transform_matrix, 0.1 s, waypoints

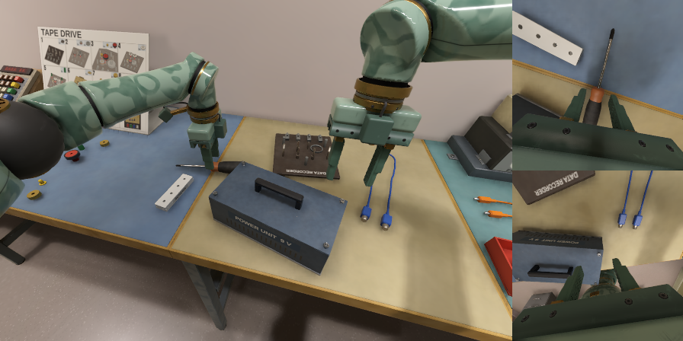R 476 -162 989, -19 7 -98, -20 -98 -4, 54. L 649 116 881, -1 0 -100, 99 -14 -1, 42. Base. Head 0 43. Camera 205 0 1253, 73 0 -68, 0 -100 0
right matrix: 0.961 -0.203 -0.187 0.476 -0.192 -0.979 0.074 -0.162 -0.198 -0.035 -0.980 0.989; gripper: 0.054
left matrix: 0.136 0.991 -0.008 0.649 0.991 -0.137 -0.005 0.116 -0.006 -0.007 -1.000 0.881; gripper: 0.042
base: 0.000 0.000 0.000
head: 0.001 0.751

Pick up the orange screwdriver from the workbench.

right matrix: 0.986 0.040 -0.161 0.486 0.068 -0.983 0.172 -0.148 -0.151 -0.181 -0.972 1.026; gripper: 0.064
left matrix: 0.139 0.990 -0.007 0.648 0.990 -0.139 -0.002 0.116 -0.003 -0.007 -1.000 0.860
head: -0.009 0.754
